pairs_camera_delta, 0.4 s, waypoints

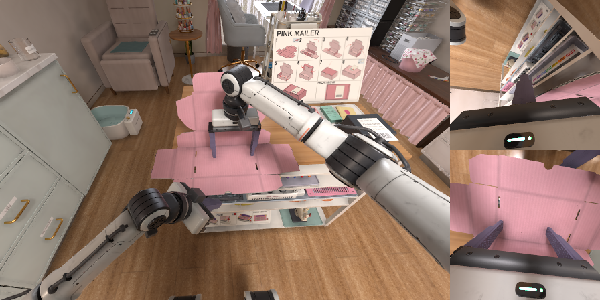R 29 8 621, 0 67 75, -100 5 -4, 120. L -26 169 566, 46 22 86, -67 -55 50, 0. Base. Head -3 48. Camera 1182, 0 -67 -74

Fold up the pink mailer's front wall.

R: position x=+0 y=+3 z=+4 rotation rx=+0.0 ry=-0.1 rz=+0.1 grip=+1 | L: position x=+0 y=-18 z=-25 rotation rx=+0.0 ry=+0.1 rz=+0.0 grip=+1 | base forward=+0 left=+0 turn_left=+0.0
